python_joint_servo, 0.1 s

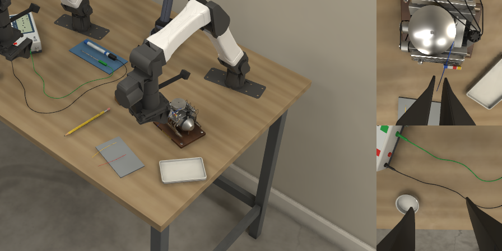R joints 1 28 70 85 92 2, 398 -296 971, -6 -3 -100, 1 100 -3, 75. L joints 15 32 73 79 91 -14, 404 222 936, -6 3 -100, 48 88 0, 13. Camera 1548 827 2188, -65 -30 -70, -46 89 5
right.servo_j([0.021, 0.491, 1.223, 1.485, 1.598, 0.033])
right.gripper.move(0.075)
left.servo_j([0.259, 0.553, 1.269, 1.385, 1.582, -0.243])
left.gripper.move(0.013)

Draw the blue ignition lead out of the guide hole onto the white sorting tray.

left.servo_j([0.259, 0.553, 1.278, 1.375, 1.582, -0.239])
